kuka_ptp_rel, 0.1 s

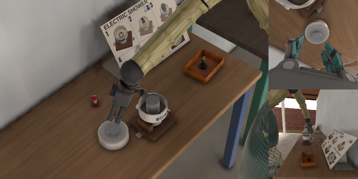R joints 131 2 57 105 -68 -43 54, 646 234 156, 25 20 -95, -58 81 2, 68. Torso joints 545. Camera -161 826 1388, 51 -43 -75, -69 -72 -5

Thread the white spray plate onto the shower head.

PTP_REL {A1 -2.89, A2 -0.58, A3 1.38, A4 -3.04, A5 2.28, A6 -4.45, A7 -10.52}
